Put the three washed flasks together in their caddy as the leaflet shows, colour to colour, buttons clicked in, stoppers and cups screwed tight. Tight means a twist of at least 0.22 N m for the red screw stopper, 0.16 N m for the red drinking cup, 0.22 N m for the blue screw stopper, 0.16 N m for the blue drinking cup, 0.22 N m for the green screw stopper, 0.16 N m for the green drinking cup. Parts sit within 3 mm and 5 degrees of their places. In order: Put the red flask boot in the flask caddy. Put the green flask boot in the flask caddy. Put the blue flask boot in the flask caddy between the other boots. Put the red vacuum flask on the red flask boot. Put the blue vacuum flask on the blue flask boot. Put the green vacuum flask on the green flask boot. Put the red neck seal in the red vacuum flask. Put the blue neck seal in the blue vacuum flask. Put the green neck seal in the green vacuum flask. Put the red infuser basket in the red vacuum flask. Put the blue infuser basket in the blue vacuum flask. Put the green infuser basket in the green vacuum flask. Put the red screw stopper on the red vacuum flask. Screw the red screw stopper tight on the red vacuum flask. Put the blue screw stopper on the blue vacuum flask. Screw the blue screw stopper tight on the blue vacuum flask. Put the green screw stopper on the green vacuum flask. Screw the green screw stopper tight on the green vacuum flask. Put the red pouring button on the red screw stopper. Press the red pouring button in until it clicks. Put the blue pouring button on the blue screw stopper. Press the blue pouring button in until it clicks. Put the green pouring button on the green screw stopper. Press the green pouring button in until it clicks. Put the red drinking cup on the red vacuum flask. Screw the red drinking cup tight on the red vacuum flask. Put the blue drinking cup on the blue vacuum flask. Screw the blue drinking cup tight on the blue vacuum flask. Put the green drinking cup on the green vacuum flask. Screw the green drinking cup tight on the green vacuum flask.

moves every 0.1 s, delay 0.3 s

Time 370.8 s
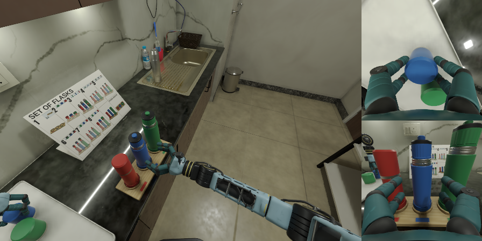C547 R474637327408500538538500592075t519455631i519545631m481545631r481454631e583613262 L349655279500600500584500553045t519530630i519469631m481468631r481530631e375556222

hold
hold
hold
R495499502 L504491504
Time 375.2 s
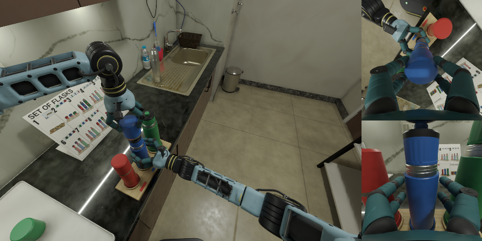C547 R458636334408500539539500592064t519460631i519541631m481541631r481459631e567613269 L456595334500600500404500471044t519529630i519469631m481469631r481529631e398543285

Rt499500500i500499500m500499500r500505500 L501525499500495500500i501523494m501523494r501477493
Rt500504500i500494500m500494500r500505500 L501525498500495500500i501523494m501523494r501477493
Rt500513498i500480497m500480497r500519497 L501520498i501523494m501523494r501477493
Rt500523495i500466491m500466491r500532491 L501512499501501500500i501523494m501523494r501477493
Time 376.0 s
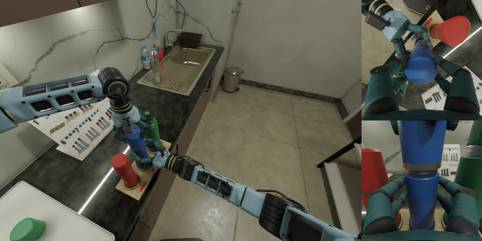C547 R458636334408500539539500592055t519465631i519536631m481536631r481465631e567613269 L456611334500600500407500464044t519529630i519469631m481469631r481529631e398548285

L501500499501569500500i502523494m502523494r502477493
L501500499501570500500i502523494m502523494r502477493
L501500499500569500500i502523494m502523494r502477493
L501500499500569501500i502523494m502523494r502477493e501500501
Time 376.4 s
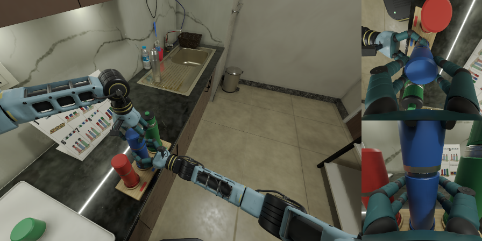C547 R458637334408500539539500592054t519466630i519536631m481536631r481465631e567613269 L456611334500600500407500537044t519529630i519469631m481469631r481529631e398549285

L501500498500569501500i502523494m502523494r502477493
L501500498501570500500i502523494m502523494r502477493
L501500498500570500500i502523494m502523494r502477493
L500500499500569500500i502523494m502523494r502477493e500501500
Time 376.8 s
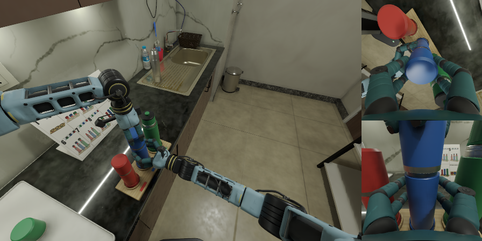C547 R458637334408500539539500592054t519466630i519536631m481536631r481465631e567613269 L456612334500600500478500598044t519529630i519469631m481469631r481529631e398550285

L500500499500569500500i502523494m502523494r502477493
L500500499501569500500i502523494m502523494r502477493
L500500499501569500500i502523494m502523494r502477493
L500500499501569500500i502523494m502523494r502477493e500500500
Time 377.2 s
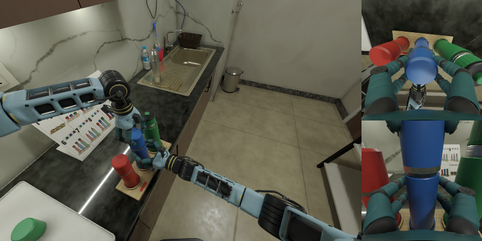C547 R458637334408500539539499592054t519466630i519536631m481536631r481465631e567613269 L456612334500600500552500586044t519529630i519469631m481469631r481529631e398550286

L500500499500569500500i502523494m502523494r502477493
L501500499500569500500i502523494m502523494r502477493
L501500499501569500500i502523494m502523494r502477493
L500500499501570500500i502523494m502523494r502477493
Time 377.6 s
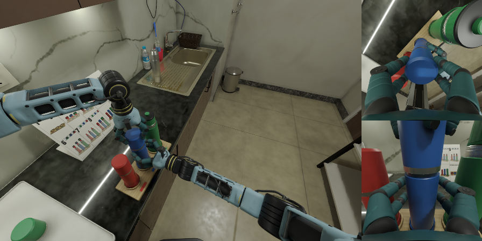C547 R457637334408500539539499592054t519466630i519536631m481536631r481465631e567613269 L456612334500600500600500505044t519529630i519469631m481469631r481529631e398551285

Re500501501 L500500499501570500500i502523494m502523494r502477493e501499500
L500500499500569500500i502523494m502523494r502477493
L501500499500569500500i502523494m502523494r502477493
L501500500500569500500i502523494m502523494r502477493
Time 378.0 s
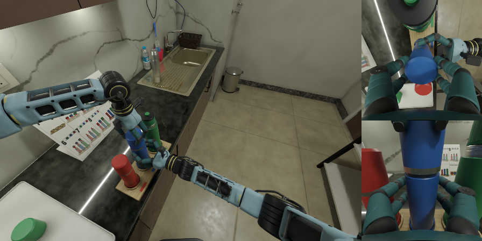C547 R457637334408500539539500592054t519466630i519536631m481536631r481465631e567613269 L456612334500600500568500427044t519529630i519469631m481469631r481529631e398551285

L501500499500569500500i502523494m502523494r502477493
L500500499500568500500i502523494m502523494r502477493
Re499501501 L500500499500559500500i502523494m502523494r502477493e501499501
L501500499500545500500i502523494m502523494r502477493
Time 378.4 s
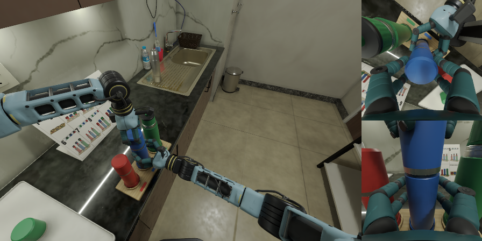C547 R458637334408500539539500592054t519466630i519536631m481536631r481465631e567613269 L456612334500600500489500401044t519529630i519469631m481469631r481529631e398551285

L501500499500527500500i502523494m502523494r502477493
Li502523494m502523494r502477493
Li502523494m502523494r502477493
Li502523494m502523494r502477493
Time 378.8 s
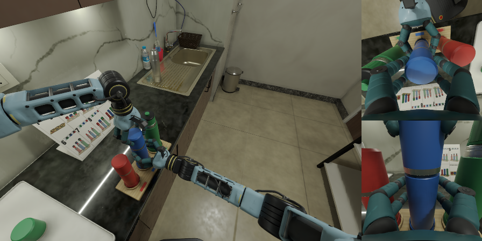C547 R458637334408500539539500592054t519466630i519536631m481536631r481465631e567613269 L456612334500600500436500423044t519529630i519469631m481469631r481529631e398551285

Li502523494m502523494r502477493
L501500499500501500500t499489498i502518496m502519496r502481495
L501499499t500496499i501507499m501507499r501493499
L501499499500498500500t500501500i500499500m500499500r500501500
L501498499500478500500t500503500i500497500m500497500r500503500
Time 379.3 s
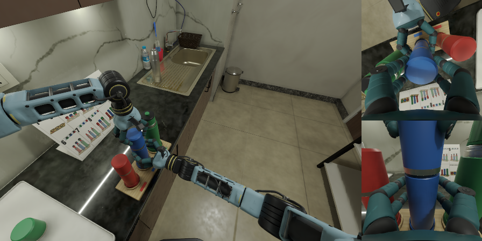C547 R458637334408500539539500592054t519466630i519536631m481536631r481465631e567613269 L456612334500600500432500427044t519529630i519469631m481469631r481529631e398551285

L501498499500455500500t500505500i500495500m500495500r500505500
L501499499500438500500t499508500i500493500m500493500r500508500
L501499499500432500500i500493500r500508500e500498500
L500500499500431500500t499504500i500497500m500498500r500505500
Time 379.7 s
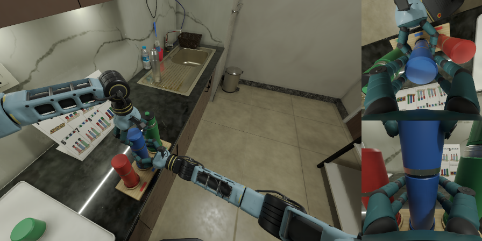C547 R458637334408500539539500592054t519466630i519536631m481536631r481465631e567613269 L456612334500600500460500409052t519533630i519465631m481465631r481533631e398551285

L500499499500431500500r500501500
L501500499500431500500i500501500
L501499499500431500500e502497501
L501500499500431500500i500501500
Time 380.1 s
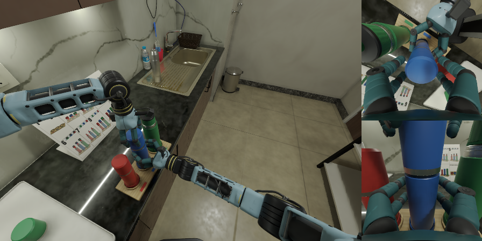C547 R458637334408500539539500592054t519466630i519536631m481536631r481465631e567613269 L456612334500600500543500410061t518538631i519461631m481461631r481539631e398551285

L501499499500431500500
L501499499500431500500
L500499499500431500500
L500499499500431500500
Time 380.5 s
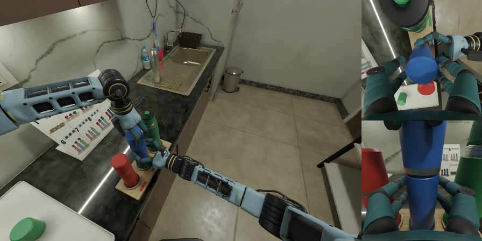C547 R458636334408500539539500592054t519466630i519536631m481536631r481465631e567613269 L456611334500600500593500464061t518538631i519461631m481462631r481538631e398549285

L501499499500431500500
L501500499500431500500e501497501
L501500499499431500500
L501500498499431500500
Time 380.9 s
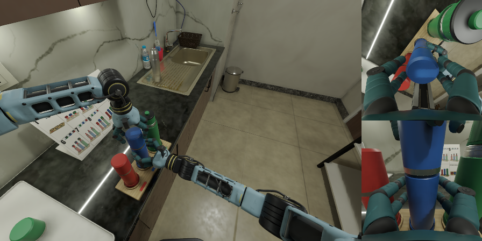C547 R458636334408500539539500592054t519466630i519536631m481536631r481465631e567613269 L456611334501600501582499557061t518538631i519461631m481462631r481538631e398549285

L501500498500431500500
L501499499500431500500
L501499499500431500500e503498502
L501499499499431500500
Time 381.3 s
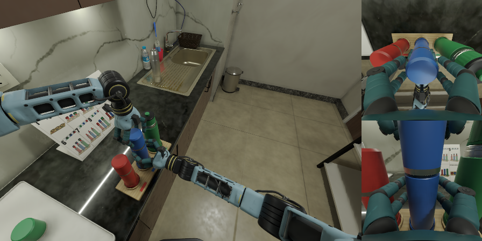C547 R458637334408500539539500592054t519466630i519536631m481536631r481465631e567613269 L456612334500600501509499600061t518538631i519461631m481462631r481538631e398550285

L501499499499431500500
L501499499500431500500
L501500499500431500500
L500500499500431500500e501499501
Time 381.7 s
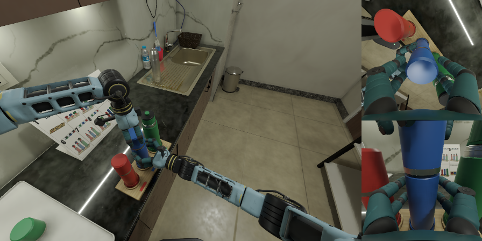C547 R458636334408500539539500592054t519466630i519536631m481536631r481465631e567613269 L456611334500600500430500571061t518538631i519461631m481462631r481538631e398548285

L500500499499433500500
L501500499500442500500
L501500499500455500500
L501499499500473500500
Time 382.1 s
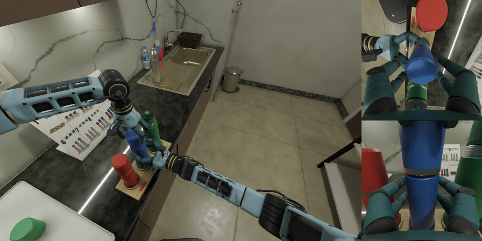C547 R458637334408500539539500592054t519466630i519536631m481536631r481465631e567613269 L456612334500600500400500495061t518538631i519461631m481462631r481538631e398549285

hold
L501499499500496500500
hold
hold
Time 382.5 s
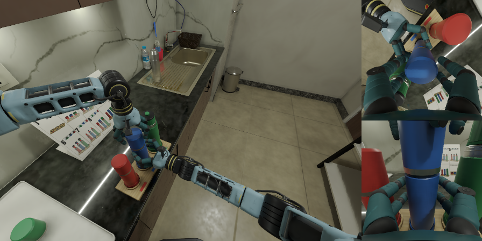C547 R458637334408500539539500592054t519466630i519536631m481536631r481465631e567613269 L456612334500600500407500464061t518538631i519461631m481462631r481538631e398549286

Lt500495500i500505500m500505500r500495500
hold
Lt500495500i500505500m500505500r500495500
Lt500495500i500505500m500505500r500495500
Lt500495500i500505500m500505500r500495500
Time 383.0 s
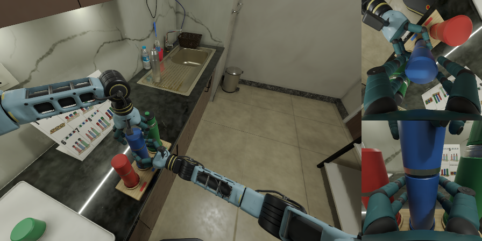C547 R458637334408500539539500592054t519466630i519536631m481536631r481465631e567613269 L456612334500600500407500463052t518534631i519465631m481466631r481534631e398549286

Li500505500m500501500r500495500
Lt500499500i500503500m500503500r500497500
Lt500495500i500509499m500509499r500492499
Lt500491498i500515497m500515497r500486497
Lt500490498i500516497m500517497r500485497
Lm500516497r500485497
hold
L500499499500503500500m500515497
L500500499500522500500
L501500499500545500500e500499500
L501501499500562500500
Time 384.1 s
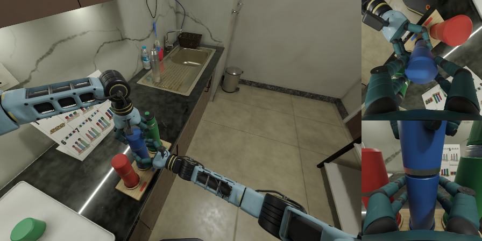C547 R458637334408500539539500592054t519466630i519536631m481536631r481465631e567613269 L456612334500600500407500463046t518531631i519469631m481468631r481531631e398549285

L501501499500568500500
L501501499500569500500
L501500499501569500500
L501500499501569500500e500500500
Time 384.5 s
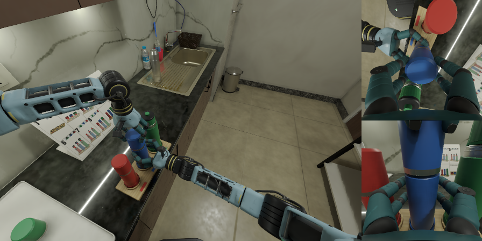C547 R458637334408500539539500592054t519466630i519536631m481536631r481465631e567613269 L456612334500600500408500538046t519531631i519469631m481468631r481531631e398549286

L500501499500569500500
L501501499500569500500
L501501499500569500500
L501500499501570500500
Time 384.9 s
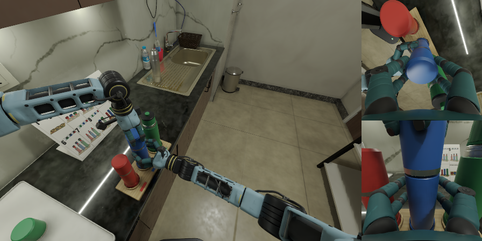C547 R458637334408500539539500592054t519466630i519536631m481536631r481465631e567613269 L456612334500600500469500595046t519531631i519469631m481468631r481531631e398550285

L500500499501570500500e500500500
L500501498501569500500
L500500499501569500500
L501500499501569500500
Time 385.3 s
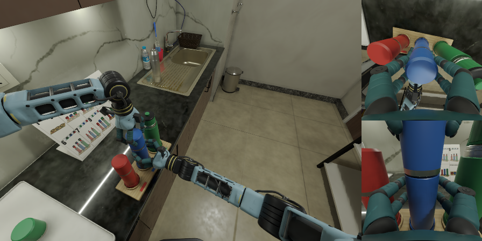C547 R458637334408500539539500592054t519466630i519536631m481536631r481465631e567614269 L456613334501600500553500585046t519531631i519469631m481468631r481531631e398551285

Rt500523495i499462487m499463487r499535489 L501501499500569500500
L501501499500569500500e502498501
L500500499500569500500
L500500499501570500500
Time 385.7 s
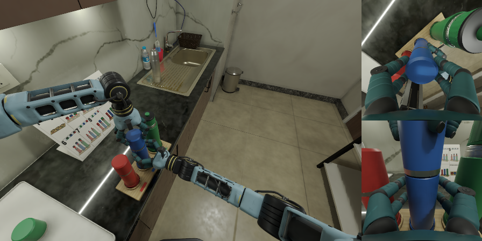C547 R458638334408500539539499592054t519466630i519536631m481536631r481465631e567613268 L456613334500600500599500515046t519531631i519469631m481468631r481531631e398551286

L500500499501570500500
L500501499500569500500
L500501499500569500500
L501500499500569500500
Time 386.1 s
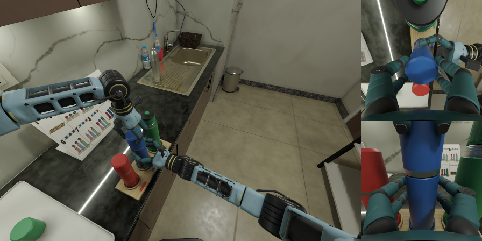C547 R457636334408500539539500592054t519465631i519536631m481536631r481465631e567613269 L456612334500600500581500442046t519531631i519469631m481468631r481531631e398550285

L501500499500569500500e500499500
L500500499500569500500
L500501499500568500500
L500501499500559500500
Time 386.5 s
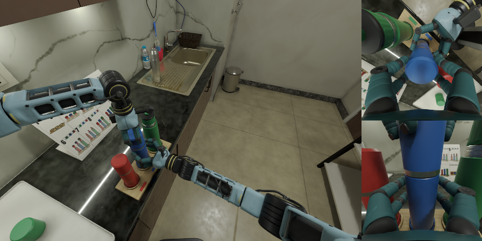C547 R458636334408500539539500592054t519465631i519536631m481536631r481465631e567613269 L456612334500600500509500400046t519531631i519469631m481468631r481531631e398550285

L501500499500546500500
L501500499500527500500
L501500499500512500500
Ri499463488m499463488r499536489
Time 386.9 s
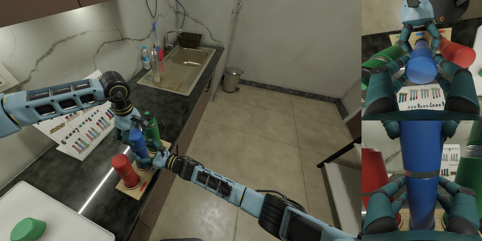C547 R457637334408500539539500592054t519465631i519536631m481536631r481465631e567613269 L456613334500600500438500421046t519531631i519469631m481468631r481531631e398551285

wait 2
Lt500495500i500508499m500508499r500492499
L500499499500497500500t500499500i500501500m500501500r500499500
L500499499500477500500t500502500i500498500m500498500r500502500
L501499499500455500500t500504500i500496500m500496500r500504500e500497500
